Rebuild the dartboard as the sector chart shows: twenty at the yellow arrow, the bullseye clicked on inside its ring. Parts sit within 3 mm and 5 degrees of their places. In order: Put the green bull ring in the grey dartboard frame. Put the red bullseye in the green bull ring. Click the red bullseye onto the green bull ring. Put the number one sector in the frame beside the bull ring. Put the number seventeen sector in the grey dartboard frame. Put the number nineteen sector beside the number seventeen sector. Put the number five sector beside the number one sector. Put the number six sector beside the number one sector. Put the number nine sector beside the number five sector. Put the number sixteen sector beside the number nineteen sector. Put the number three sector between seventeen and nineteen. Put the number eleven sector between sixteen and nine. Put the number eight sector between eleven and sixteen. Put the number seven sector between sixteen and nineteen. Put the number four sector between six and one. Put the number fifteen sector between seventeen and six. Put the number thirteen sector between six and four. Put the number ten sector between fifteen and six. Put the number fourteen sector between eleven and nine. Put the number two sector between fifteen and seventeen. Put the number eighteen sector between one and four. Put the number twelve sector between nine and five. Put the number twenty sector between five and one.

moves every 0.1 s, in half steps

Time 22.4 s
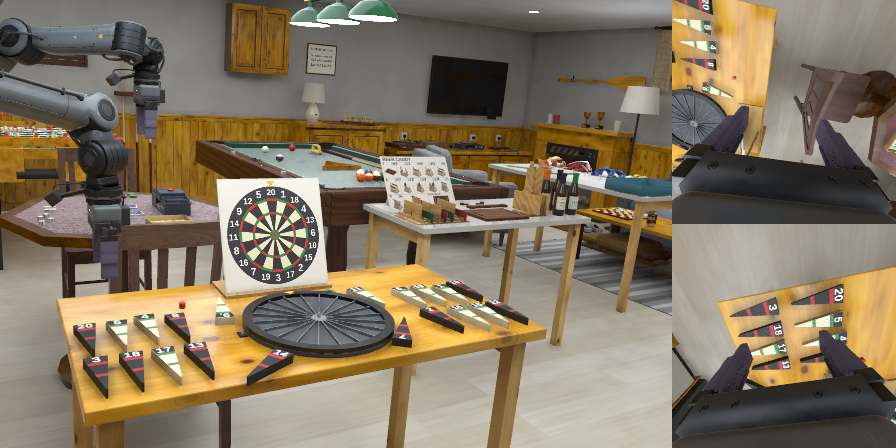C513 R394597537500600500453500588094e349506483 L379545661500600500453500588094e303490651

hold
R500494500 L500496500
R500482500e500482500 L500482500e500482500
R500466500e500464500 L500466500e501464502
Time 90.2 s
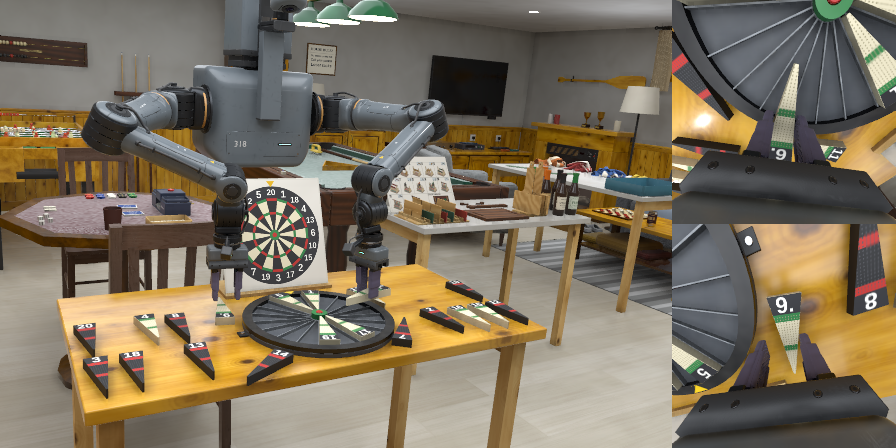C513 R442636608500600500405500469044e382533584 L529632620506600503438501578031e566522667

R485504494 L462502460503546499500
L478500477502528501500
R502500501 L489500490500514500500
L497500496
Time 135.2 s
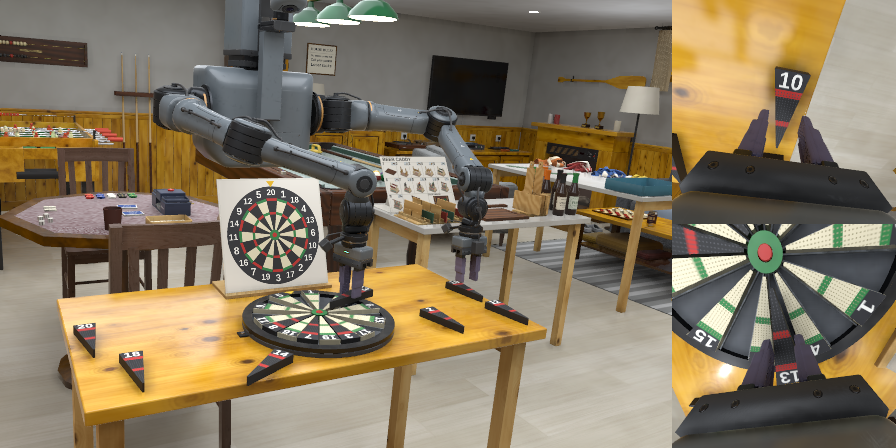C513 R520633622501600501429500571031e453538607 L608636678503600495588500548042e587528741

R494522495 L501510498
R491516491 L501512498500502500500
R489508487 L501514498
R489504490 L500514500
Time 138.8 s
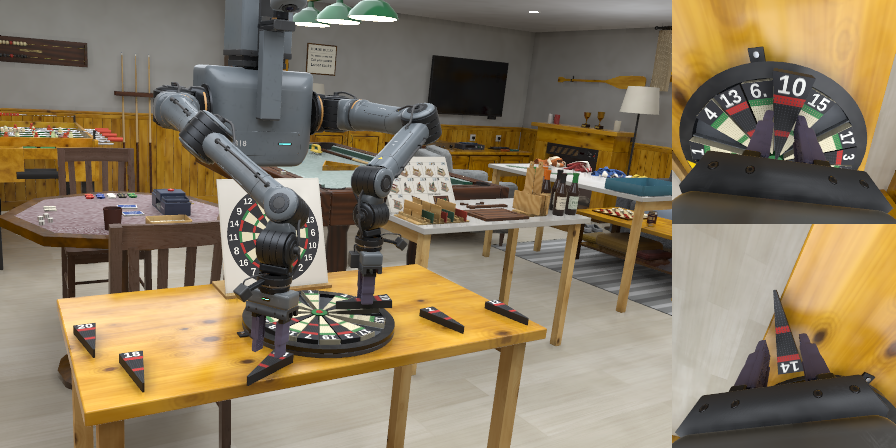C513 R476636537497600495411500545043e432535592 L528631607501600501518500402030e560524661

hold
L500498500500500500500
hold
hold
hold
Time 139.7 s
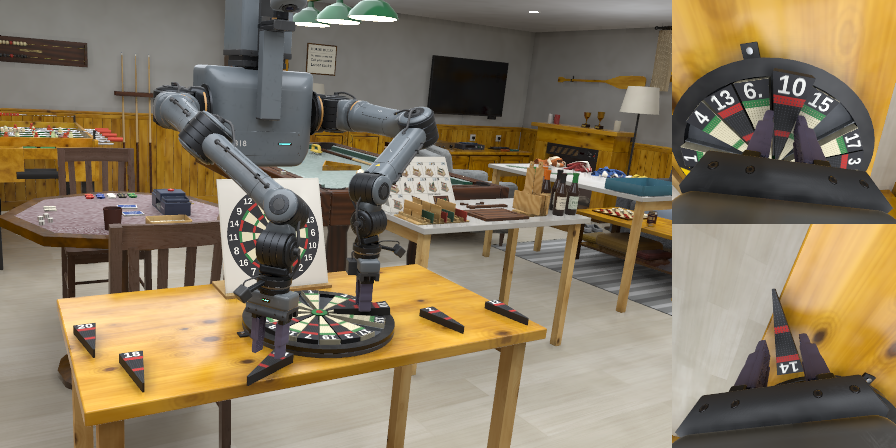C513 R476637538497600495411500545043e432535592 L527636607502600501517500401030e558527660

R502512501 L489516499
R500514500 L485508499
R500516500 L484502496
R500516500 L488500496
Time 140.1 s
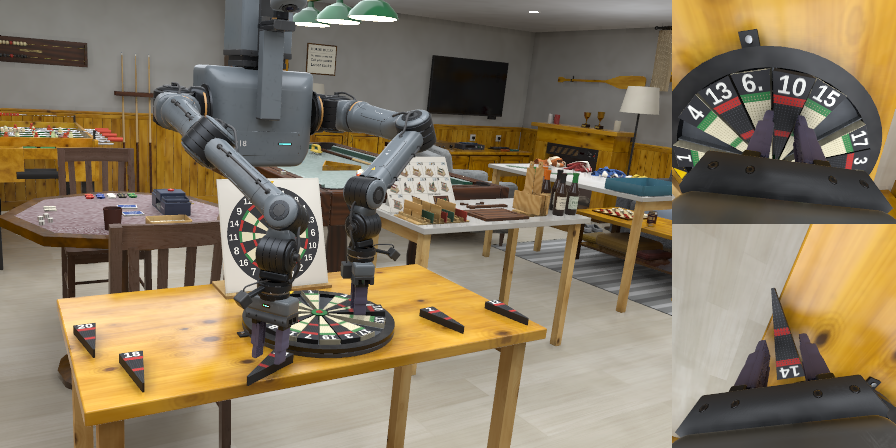C513 R476640538497600495411500545043e433538593 L524637606502600500517500401030e557529659

R499514502 L496500498
R500510500
R499506497 L503502499500500504500
R500504500500500500485 L504504500498500508515
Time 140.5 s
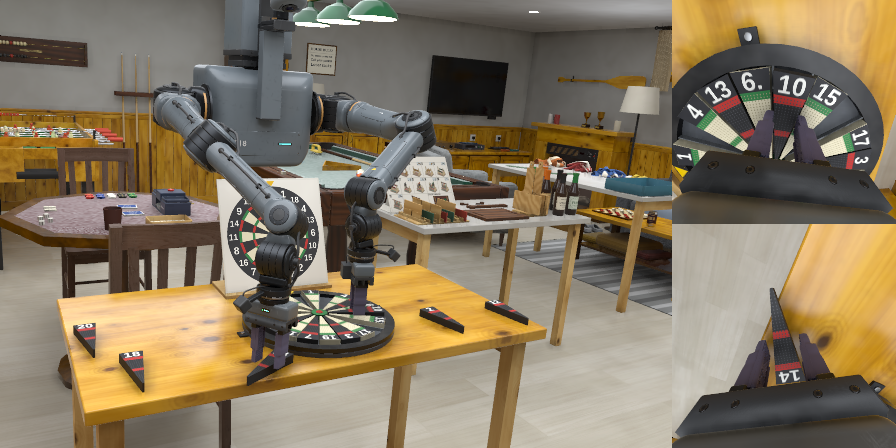C513 R476642538497600494411500545043e434540594 L524638606500600500517500401030e557529659

hold
L500500500499500502500
hold
hold
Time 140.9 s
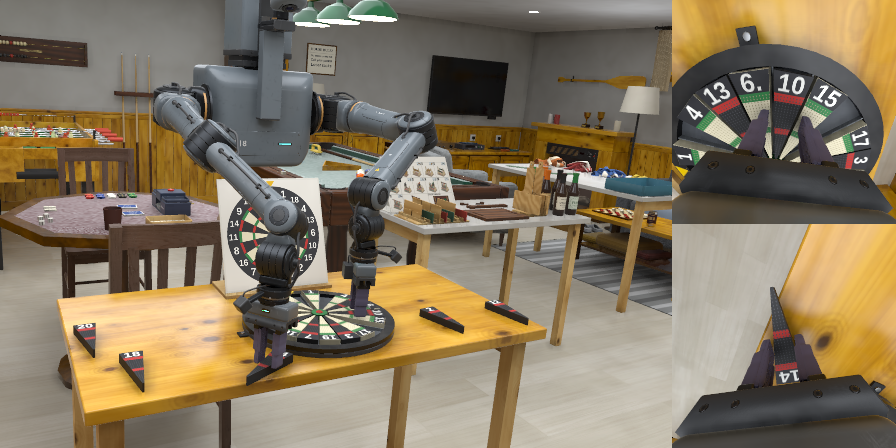C513 R476642538497600495411500545031e434540594 L524638606498600500517500401045e558529660

hold
R500498500500500500495
R500488500 L502494501
R500476500 L504488500500496500500
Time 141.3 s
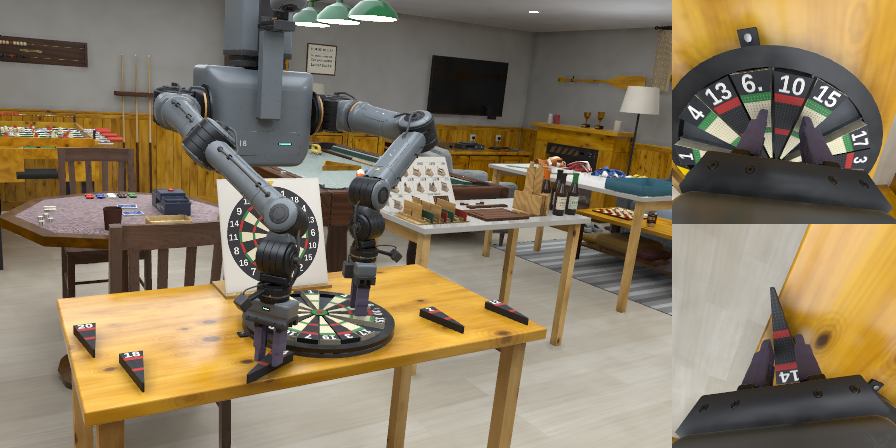C513 R476640538497600494411500545031e433539593 L525637606498600500518500402045e559529660

R500460500 L513478502500486500500
R500452504503494499500 L524474506500474500497
R500456518502480501500 L542476506500456500500
R498470535502464501500 L560484511500440500500e534494531
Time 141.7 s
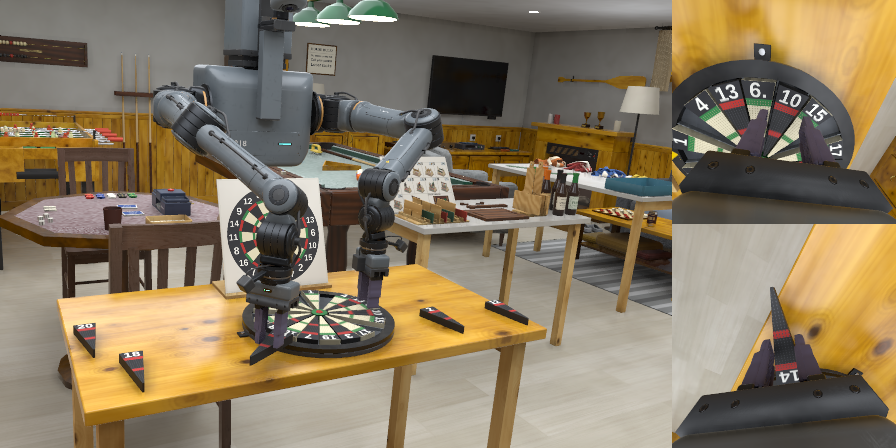C513 R476631541497600495407499535031e428531590 L532632607499600499543500410045e563527664

R498484555504442502500 L573492515498426499500
R497494571504426505500 L581498517498418499500
R499500580504416505500e466478487 L583500518500416500500
R499502585505410503500e467484490 L584500516498414499500
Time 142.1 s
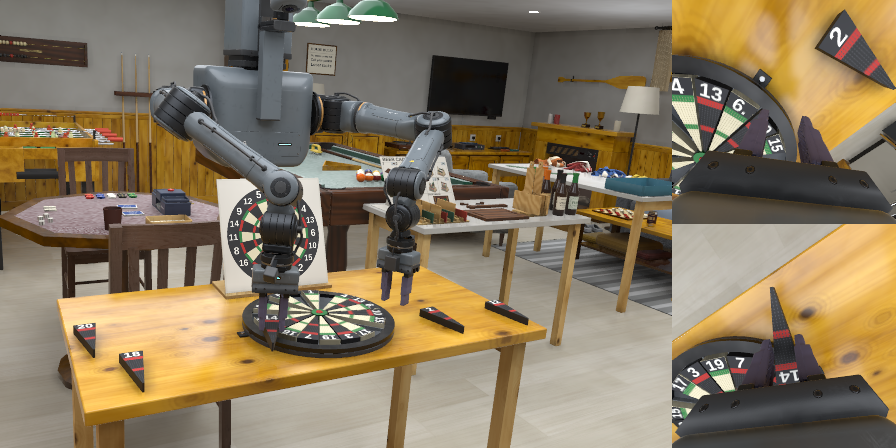C513 R475630557498600496403497478031e420523586 L550631611500600498588499452042e571529674

R496500586505410503500 L584502516498414499500
R498498587505408503500 L584504516497414501500
R496502586505408503500 L582506515496416500500
R498502587504408500500e491486500 L581512517497418501500e517512529
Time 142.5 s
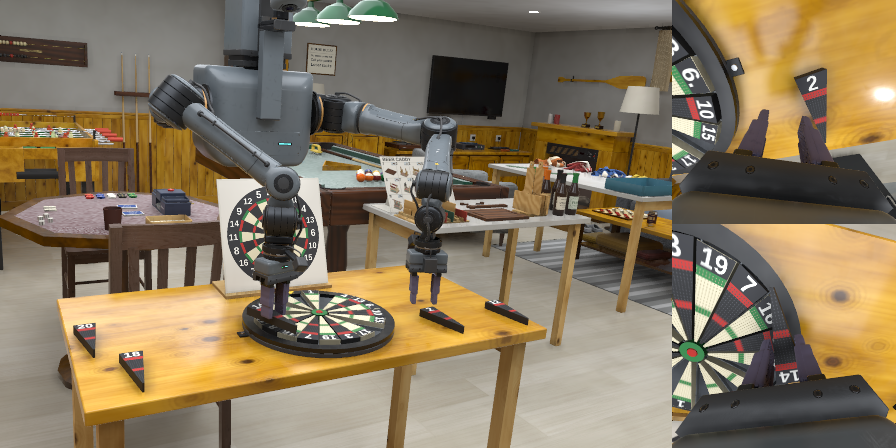C513 R474630576498600498441497420031e417517586 L568632615502600496599498516042e577532683

R496500586504410500500e497490501 L571516514497428501500
R498500582504412502500e505484503 L558516510496440500500
R498500573504422502500e517484506 L539512507497458501500
R498502562504436502500 L522508505498476499500
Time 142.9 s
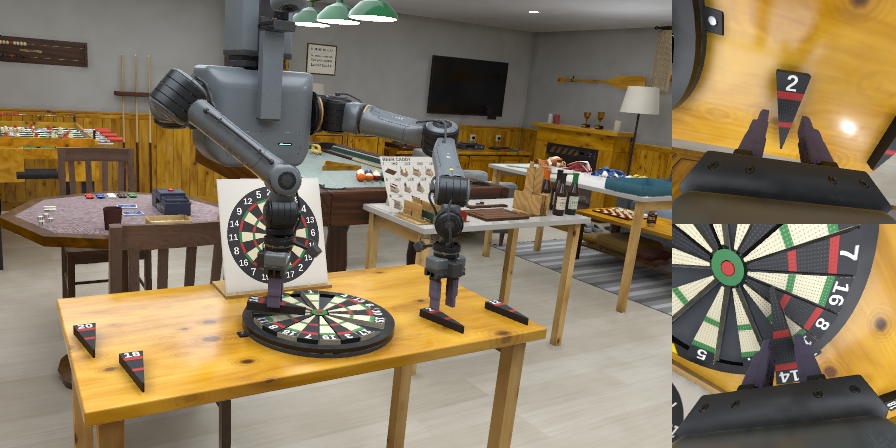C513 R474630593498600499499499400031e417514586 L579635617503600495585500553042e579535687

R498500539503456499500e502498501 L511504501498490499500
R499502524503474499500e493514496
R499502511e493514496 L500500500
R501500503500498500500e496504498
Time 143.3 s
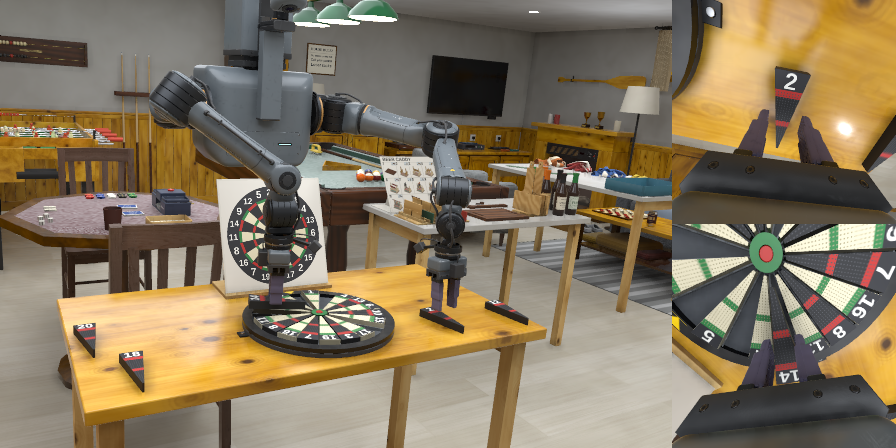C513 R473631598499600500517500401031e417515586 L580636618504600495583500555042e579535688

hold
hold
R498512499 L500502500
R498524499499502502500 L500504500
R500528500 L500506500502500501500
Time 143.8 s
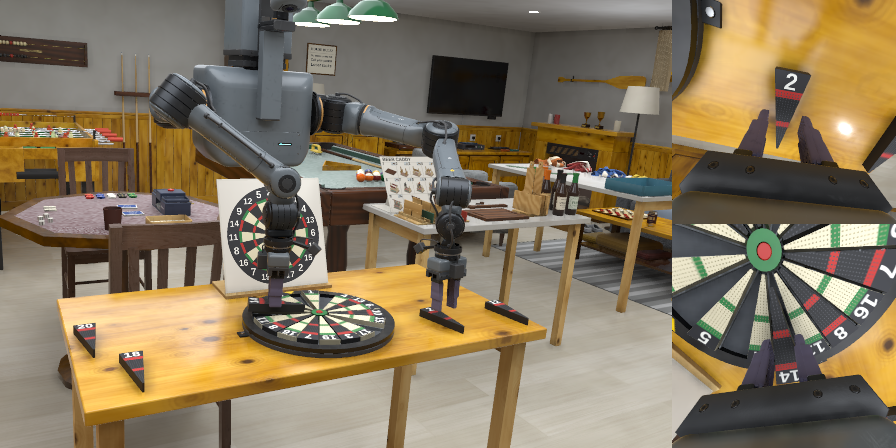C513 R473633598498600500516500401031e418517586 L580636618504600495583500555042e579535687

R506524501500502500500 L500508500
R511516501 L501512498
R516508504 L500514500
R517502502 L500514500
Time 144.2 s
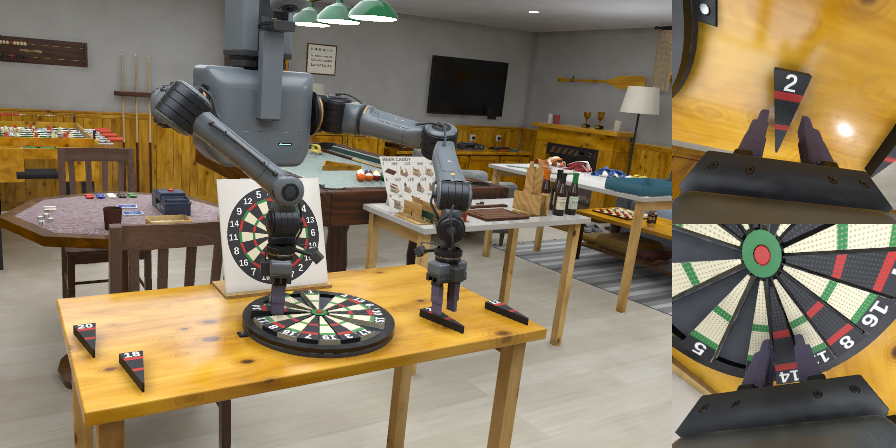C513 R475637598498600500515500401031e421520587 L580639618503600496583500555042e578537686

R511502501 L500516500
L500514500
L498510499
R501502498500500496500 L501506498
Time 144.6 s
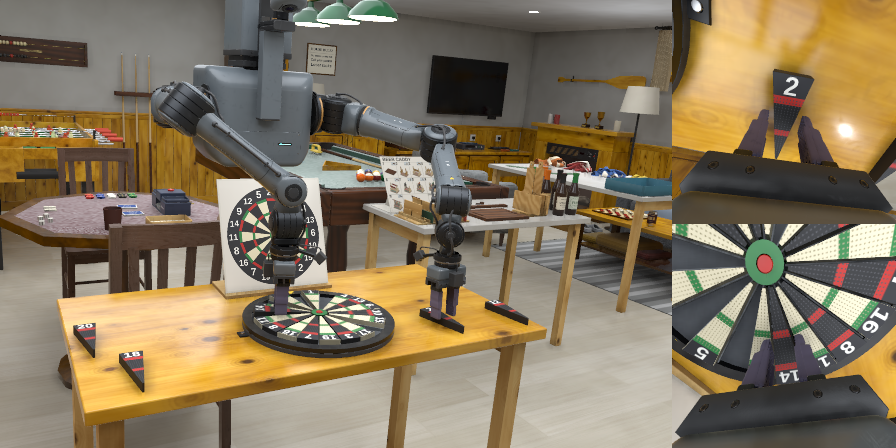C513 R477637598498600500515500401031e422520587 L580642618503600496583500555042e578538686

R498504499502500492515e471510490 L501504498500500500485
R496502498501500494500e471510490
hold
hold
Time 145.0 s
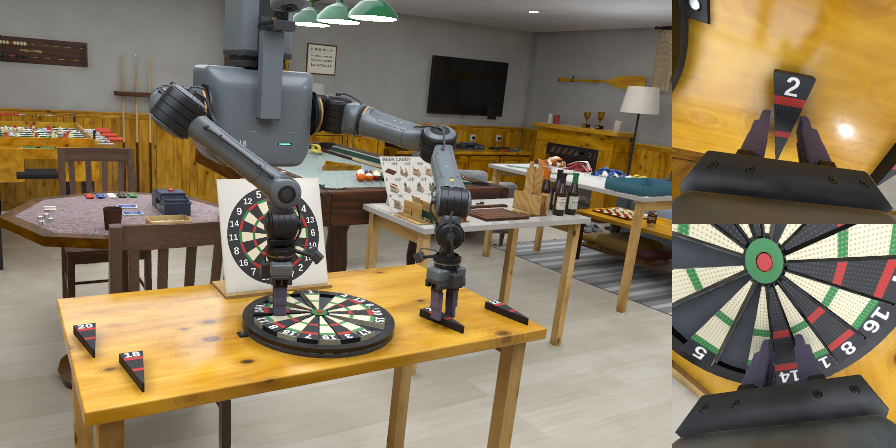C513 R476638598502600501516500401031e418522586 L580642617503600496583500555031e578539686

hold
hold
L500498500500500500496
R500494500 L500488500
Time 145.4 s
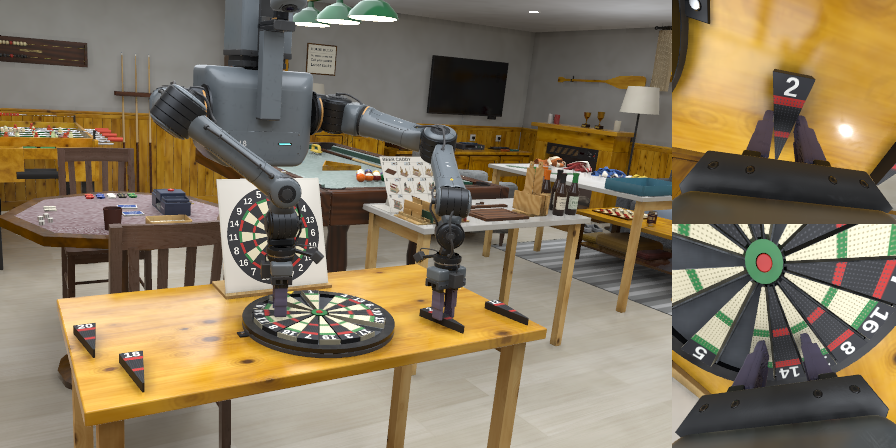C513 R476638598502600501516500401046e418522586 L580642617503600496583500555030e578539686

R497486496500502500500 L500476500
R488478485500508500500 L500460500500502500500
R473476473500514500497 L495452497500506500500
R457478453500524500500 L484458492502520501500
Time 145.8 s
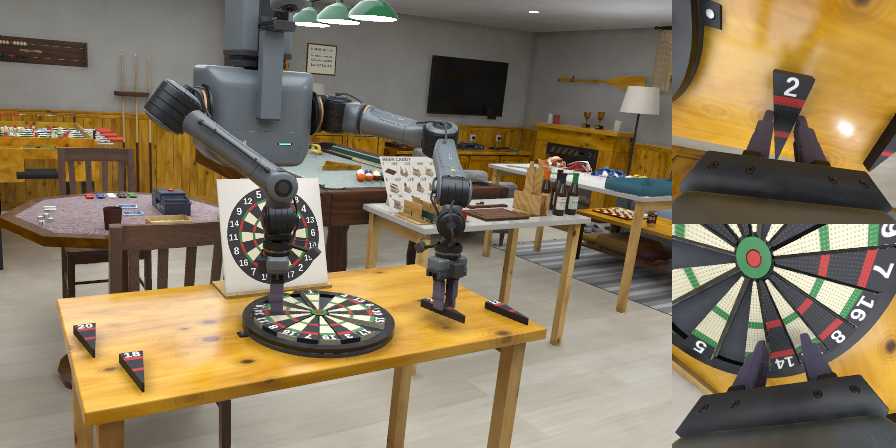C513 R474634595502600500510500401046e414519585 L580634617503600495585500553030e579535687

R442484434500534500500 L472470485503538499500
R428492418500540500500 L455484479504558497500
R418498411498544499500 L442494473504574497500e479482458
R417500408498546499500 L437500470504586497500e475482453
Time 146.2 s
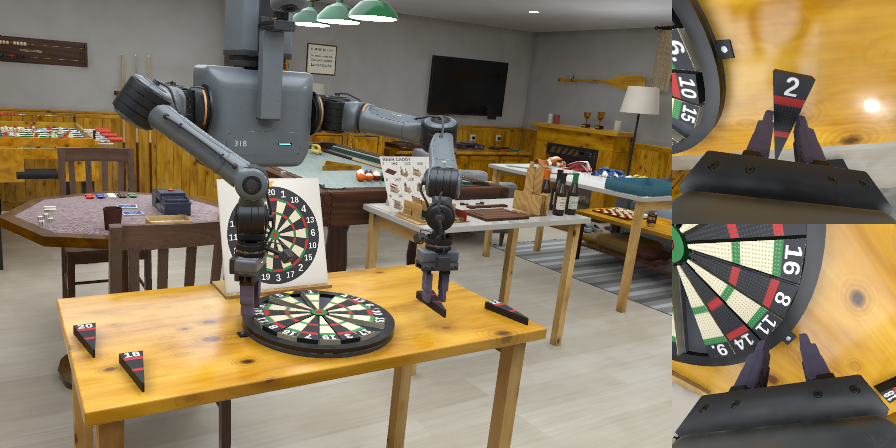C513 R459631578503600499481500402043e397518583 L571630613503600496599498514030e577531682

R417500408498548499500e425516502 L434500466504592497500e470484453
R418498406498546499500e430520505 L433502468504592497500e467488450
R415500407498546499500 L430500466504592497500e461482453
R417500408498546499500 L431500467504594497500
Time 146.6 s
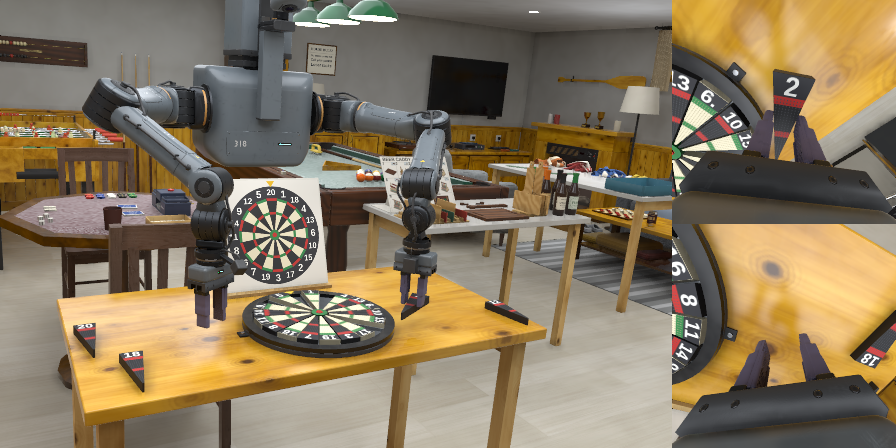C513 R440631557503600497447499415043e382521584 L556630605503600497584496446030e569528671

R417502408498546499500 L431498467503594499500
R419506409498546499500 L431500467503594499500
R421512412498546499500 L431500467503594499500
R430516421498540499500 L431500467503592499500e443480453
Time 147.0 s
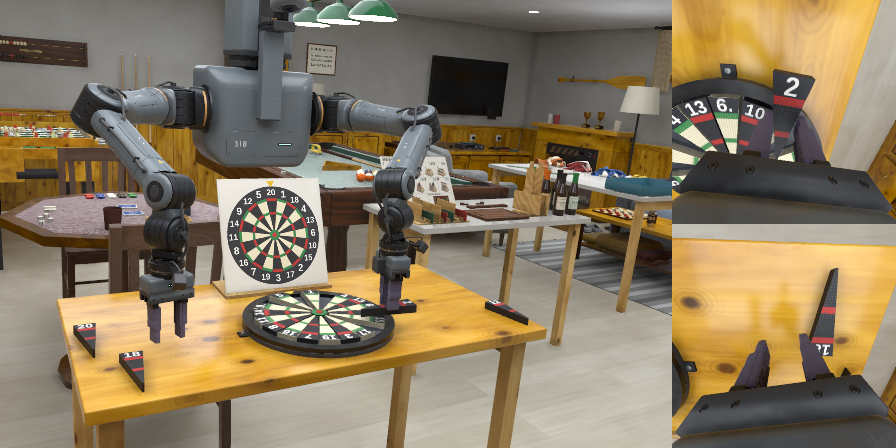C513 R422633537502600496421499439043e376525585 L541630598502600498527498404030e559525661

R443518435498532499500 L435500469503590499500
R462514456498522499500 L443500471503580499500
R477508475498512499500 L453504478503564499500
R490504488498506499500 L467502485500544500500
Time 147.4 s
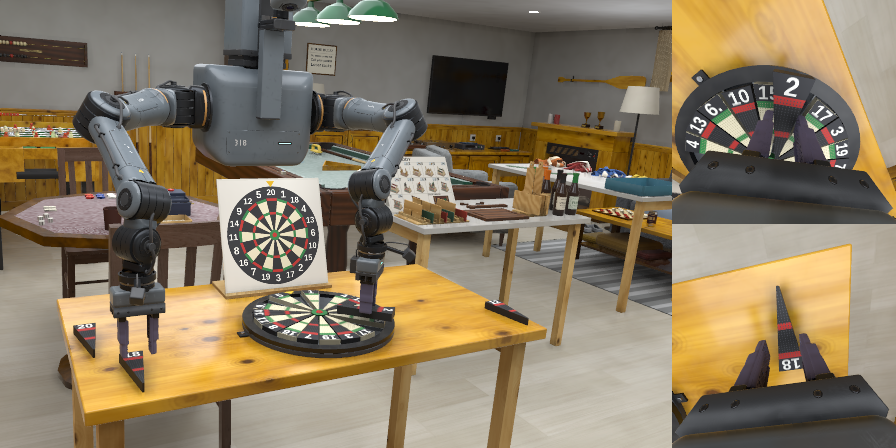C513 R413636526502600495411500454043e377528585 L528631592502600500468500405030e547522652

L480500490500528500500
R500500500500500500500 L493500496500514500500
hold
hold
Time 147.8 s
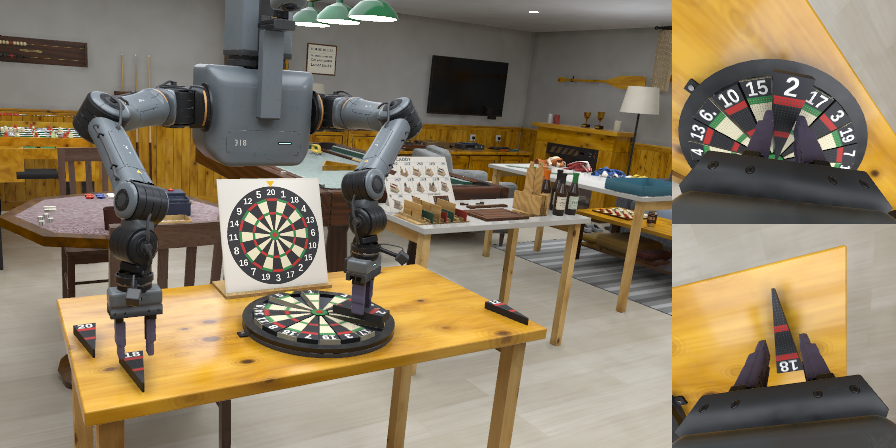C513 R413636526503600495411500455043e377529585 L525631590501600499455500410030e545522651

hold
R502502501 L500510500
R503504499 L500522500
R502506501 L497528501e497526496
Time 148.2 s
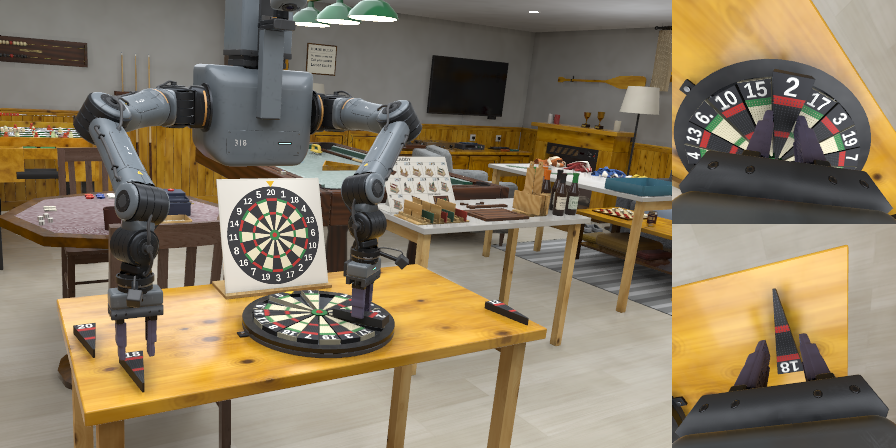C513 R413636526503600495411500455043e378529585 L525634590501600499456500410030e545523650

R500508500 L495524502e501528498
R500512500 L490516506
R501514498 L487508507
R501514498 L486502506
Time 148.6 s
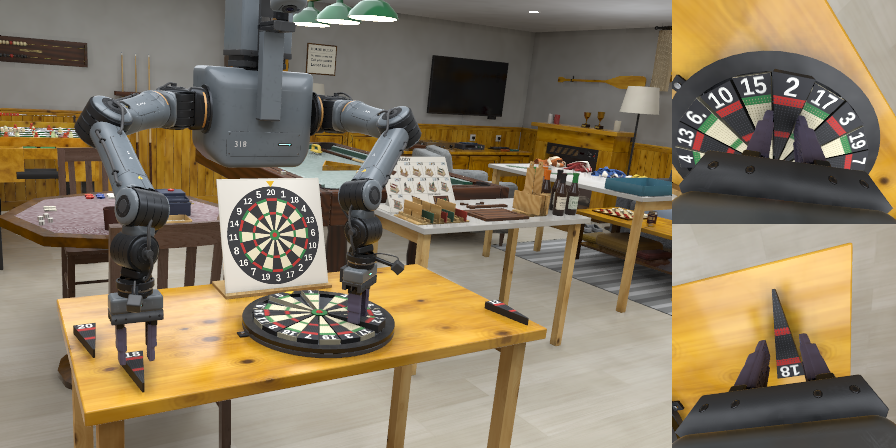C513 R413639526503600495411500455043e378531584 L523637591501600499456500410030e545527651

R500516500 L488502505
R501514503
R502510501 L500502500502500501500
R501506498 L501502498503500504500
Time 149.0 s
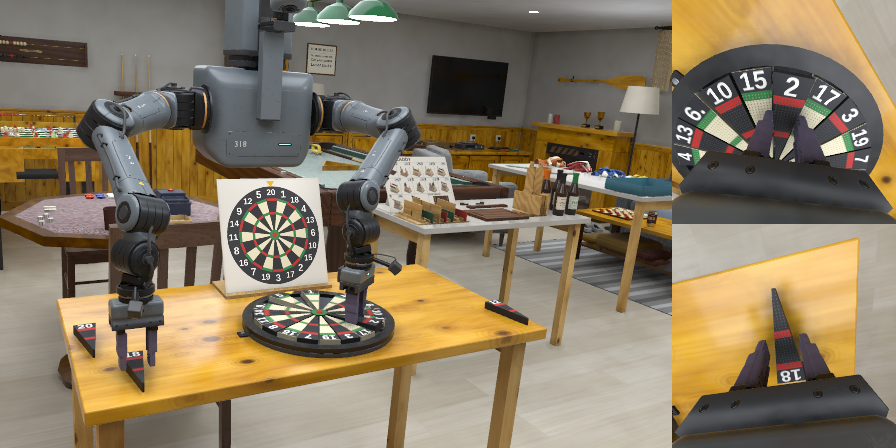C513 R413642526503600495411500455043e379533584 L522637592501600500456500410030e544527650

R498504499500500500485 L504502497504500506515
L503502499502500505500
hold
L500500500
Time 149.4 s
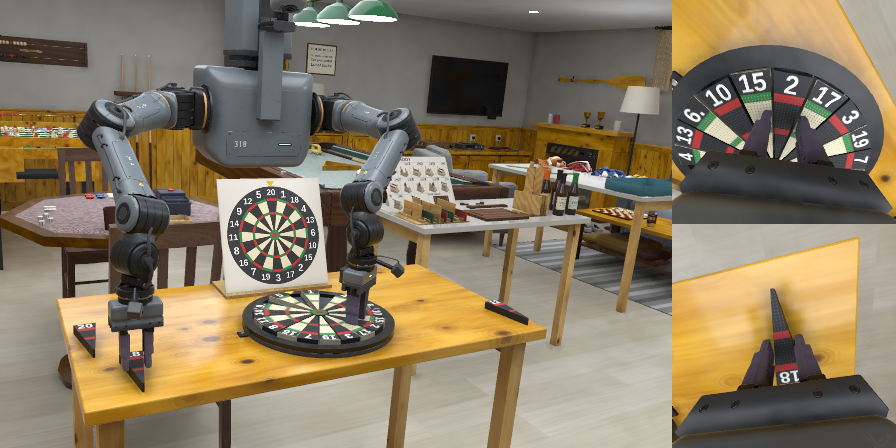C513 R413642526503600495411500455031e379533584 L522638592498600501456500410043e545528651

hold
hold
R500498500500500500496
R500490500 L500494500
R502476501 L504486502
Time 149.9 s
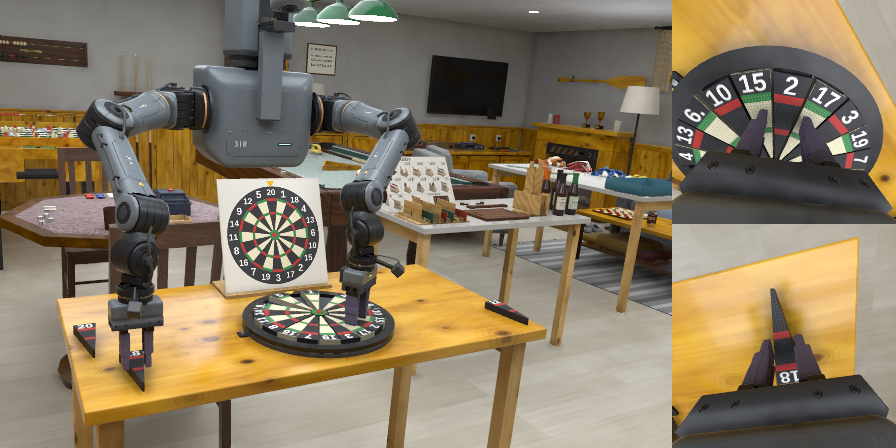C513 R413641526503600495411500455031e379532584 L522637592498600501456500410045e545528651

R504460502 L519478507500502500497
R508452506e487464503 L536476517500506500500
R520458522500504500500 L564478528500510500500
R535468541502508501500 L586484538498514499500
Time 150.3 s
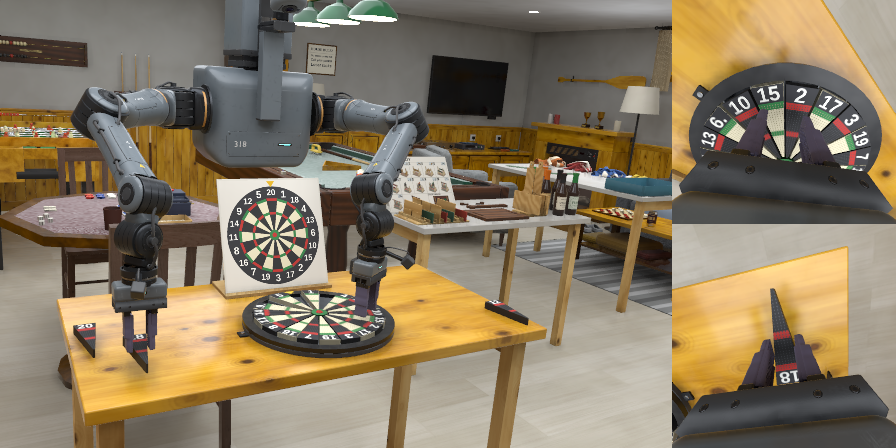C513 R415632528503600494410500456031e376526585 L531632595498600501452500412042e552523655

R557486565503510499500 L605492545498516499500
R573496580503514499500 L616498550498518499500e572492562
R584502595504516500500 L620500555498520499500e573510571
R590500600504516500500 L618500554498520499500
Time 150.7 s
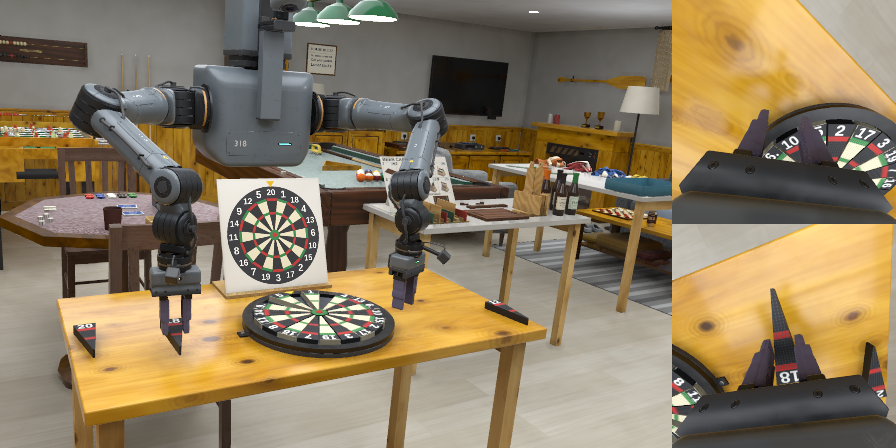C513 R430630545502600496406501465031e376525585 L555631606499600499440499420042e567522669

R590500600502516501500 L619500552497520496500
R590500600502518501500 L620498551497520496500e548502565
R590502600503518499500 L621500553499520497500e541516564
R590502600504516500500 L619502552498520499500e537516559
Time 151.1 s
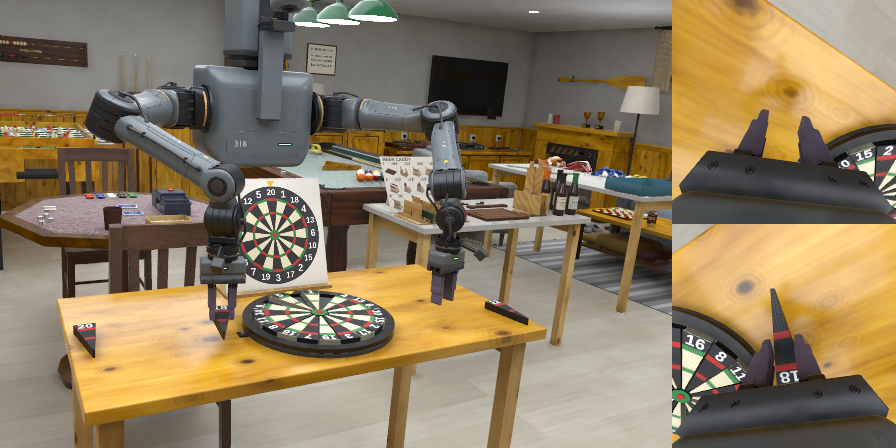C513 R450630568501600497402501478031e385527583 L581631618501600498428499430042e578523683

R592500601504516500500 L620500551496520498500e529510553
R590500600503518499500 L619502552497520496500e524512546
R590500600503518499500 L619508552499520497500e515518532
R587502601504516502500e596518511 L615512552499518497500e509526527
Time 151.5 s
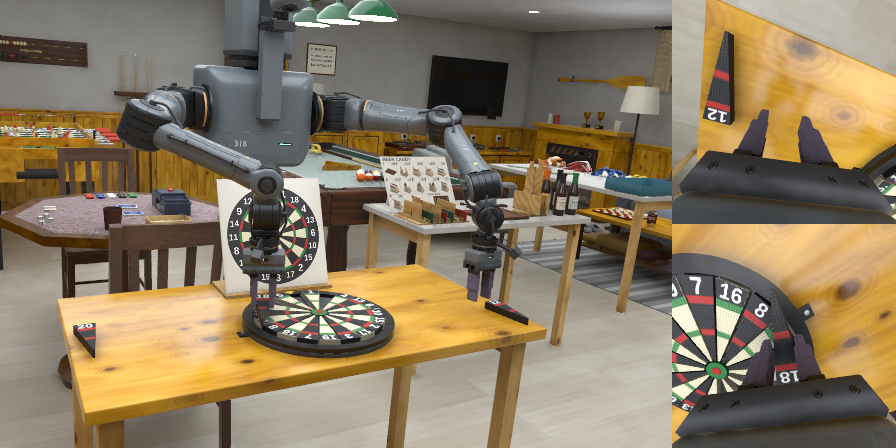C513 R470631590501600499400501491031e403531583 L608632630501600497419499442042e582526693

R591496599502516501500e605508518 L601510543497516496500
R593498599502518501500 L585518537499514497500
R586504603502518501500e606506534 L557518525499510497500
R587502597503516499500e607496541 L534508513499506497500e496518498
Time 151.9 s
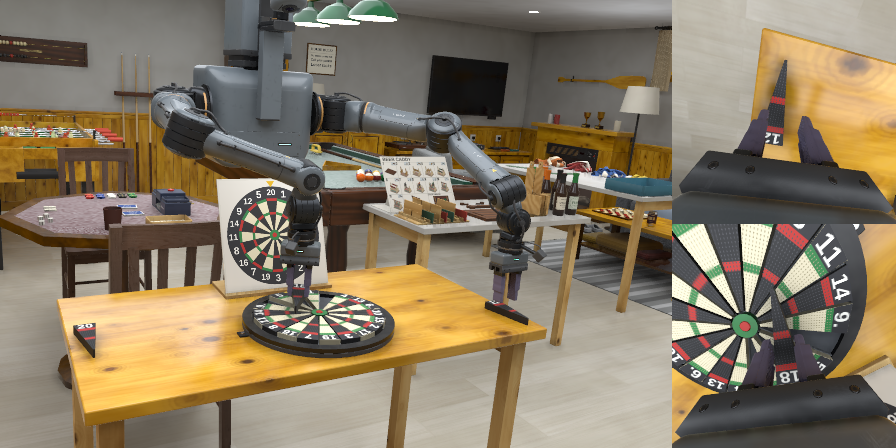C513 R489630613500600500400500504031e426533589 L626635638502600495413500451042e582531693

R579500583503514499500e590502544 L516502504e499516502
R561502570502512501500 L504502502
R541500548500508500500
R526500529501504498500
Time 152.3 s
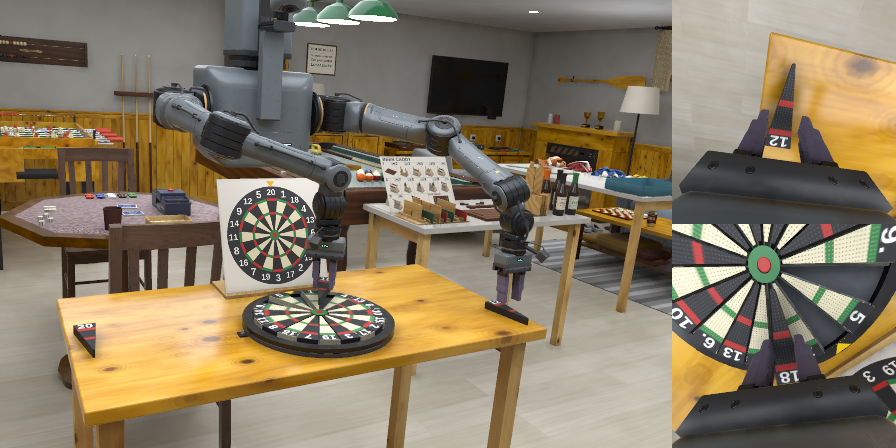C513 R503631628500600501401500513031e442534598 L628636639503600495412500452042e582533694

R511500513
hold
R501500498500502500500 L500500500
hold
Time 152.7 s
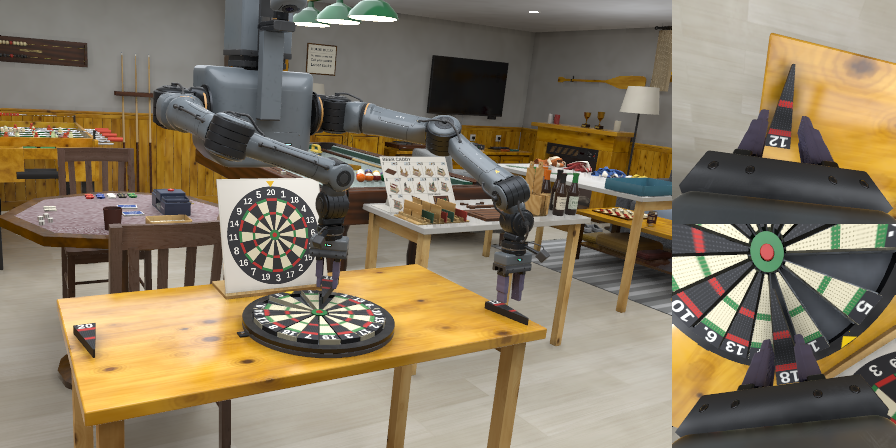C513 R505631630501600501401500514031e443535599 L628636639503600495412500452042e582533694

R500500500
R500502500
R500512500 L500502500
R500522500 L500504500
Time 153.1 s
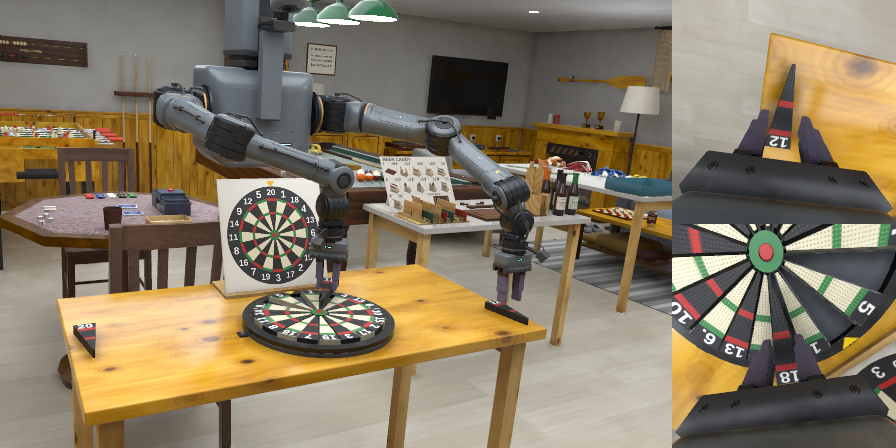C513 R505633630500600501401500515031e444536599 L628636639503600495413500452042e582533694

R498526499500502500500 L500508500
R498524495 L500510500
R497516487 L500512500
R498508483 L500514500
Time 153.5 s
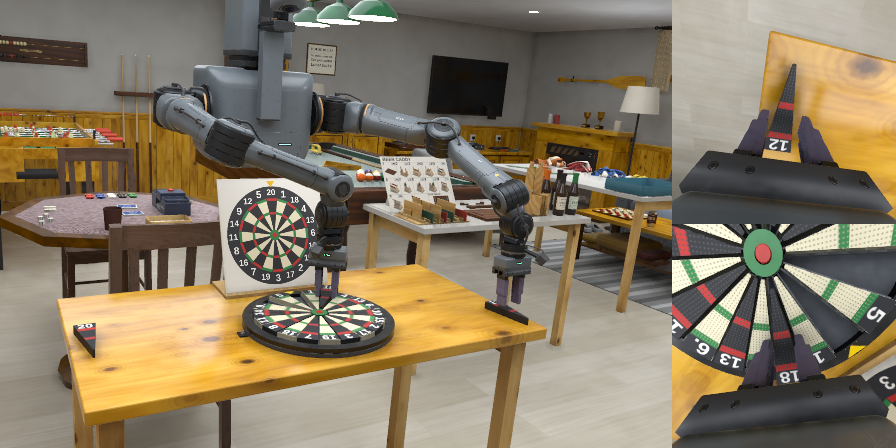C513 R504637628500600501401500516031e443538599 L628638639503600495413500452042e582534693

R497502485 L500516500
R498500490 L500516500
R500500496 L501512498
R501502498 L501510498
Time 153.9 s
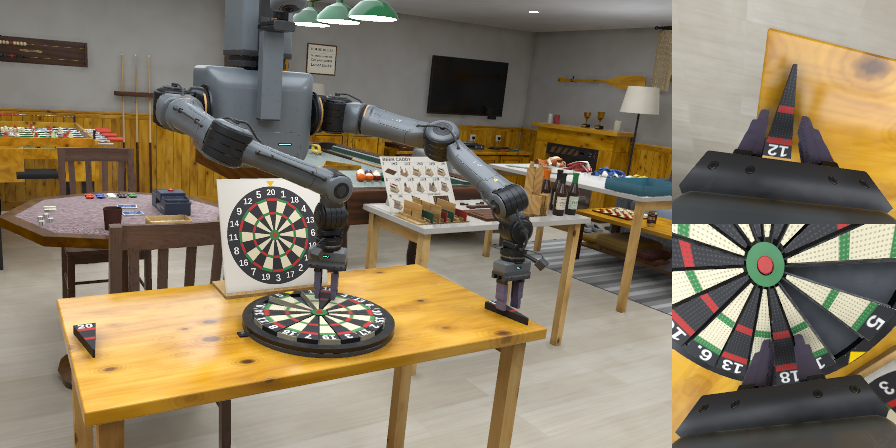C513 R504637626500600501401500516031e442538599 L628641639503600495412500452042e581536691

R501502503495500502500 L502508501
R500504504492500503515 L501504503500500500485
R501502503
R500500500498500499500
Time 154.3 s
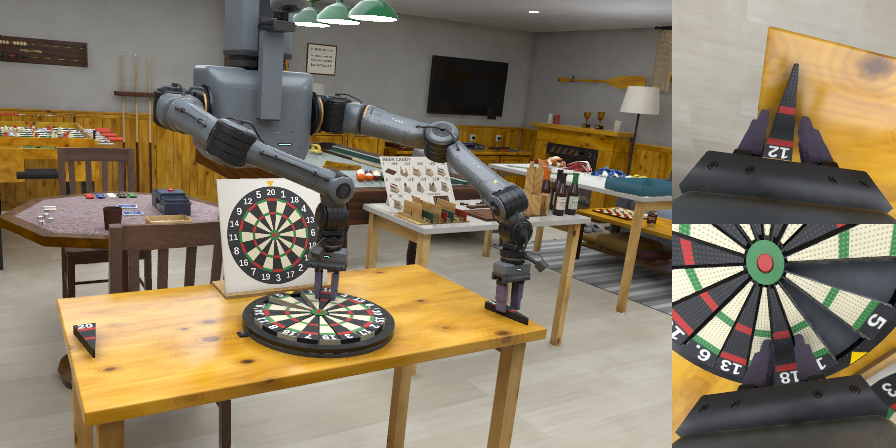C513 R504638626499600498401500516034e444538600 L628642639503600495412500452040e581537691

R500500500
L500500500
hold
L500498500
R498494499 L500488500500500500496
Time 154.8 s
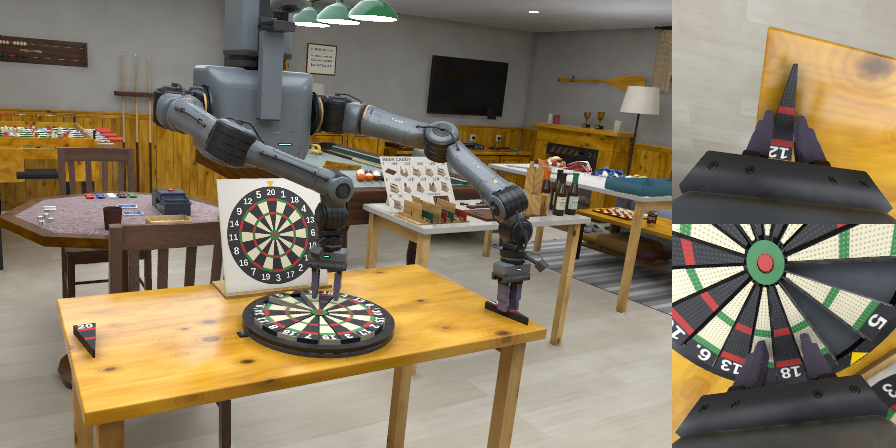C513 R504638626500600497401500516046e444538600 L628642639503600495412500452031e581537691

R495486497 L500476500
R482478491499496502497 L498462499
R466476483499494502500 L490452497
R442478468500492500500 L469456495499498502500
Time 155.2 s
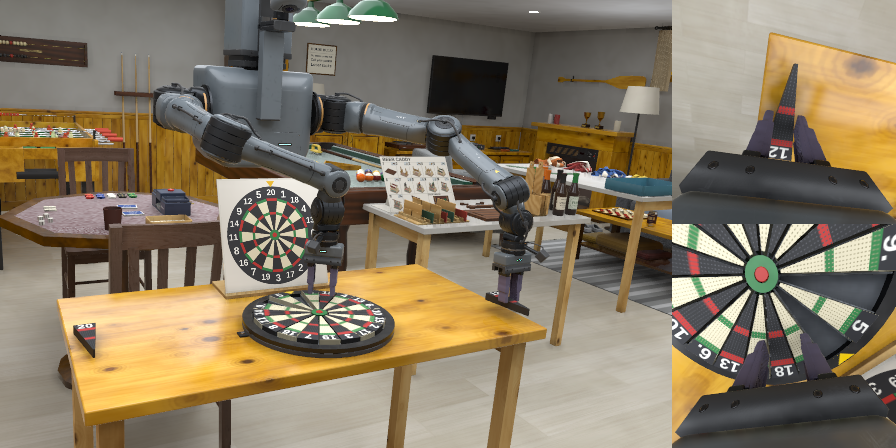C513 R500634624499600497401500513046e441536597 L627634639503600495412500452031e583532695

R420484454500488500500 L444470491501494503500
R400492446500484500500e405474453 L414486487501490503500
R390496439500484500500 L392496483501488503500
R384500438500484500500 L377500482502486501500
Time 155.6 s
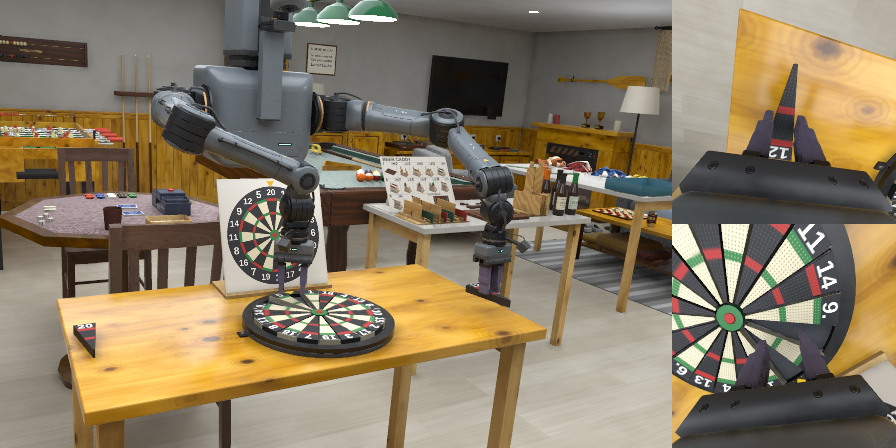C513 R479631613500600496400500502043e420530587 L610630636502600495416499446031e585528702

R385500439500482500500 L368500482504484502500e499498497
R385500439499482502500 L364500480503484504500e495498484
R386500437499484502500 L364500480501486503500e492500476
R386500437500484500500 L364500480501486503500
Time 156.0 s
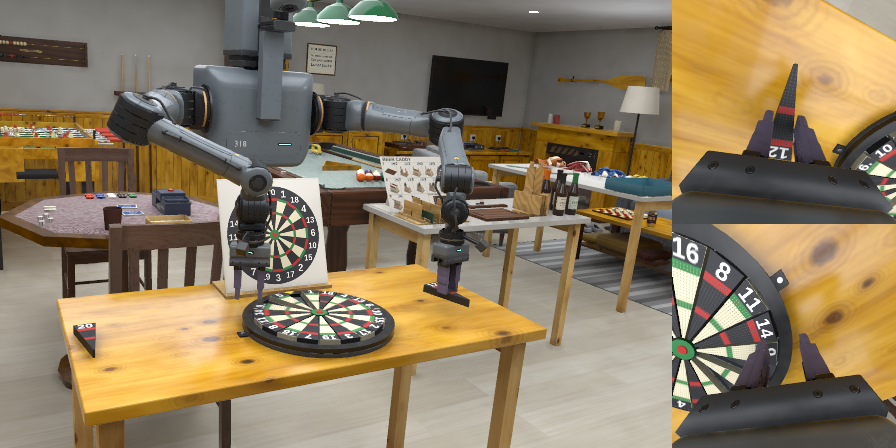C513 R454631599501600496401500489043e392527583 L581630631502600496423499436031e585527699

R385500439498482499500 L366502481503484504500
R385500439498482499500 L367502479503484504500
R386500437499484502500 L364500480501484503500
R386500437499484502500e396488541 L364500480502484501500e465508433
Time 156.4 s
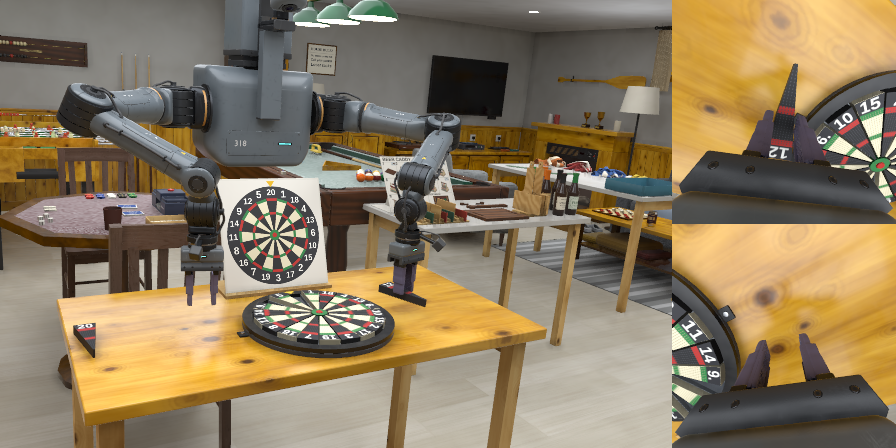C513 R429631585501600496403500476043e364525588 L551630627501600497431499427031e580531688

R387500440500482500500e398500549 L368500482502484501500
R385500439498482499500 L366500481502484501500
R385502439497484501500 L366500481504484502500e437516421
R386506437499484502500 L367498479503486504500e425494414
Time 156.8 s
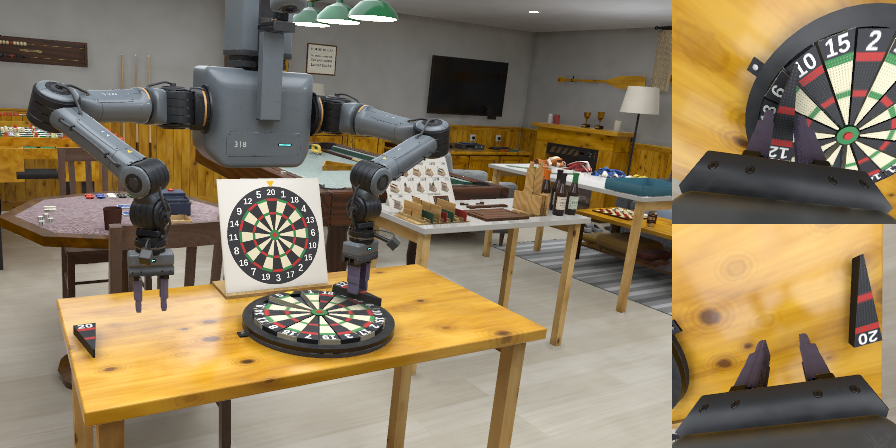C513 R404631571502600495407500464043e344525599 L521630622500600499441499420031e568534671

R392512438500482500500 L367500479501486503500e419498420
R403516448498484499500e461516536 L366500481502484501500e410502425
R418516458497488501500e473516527 L371500481502484501500e403496430
R445514472499492502500 L388500481502488501500e413498446
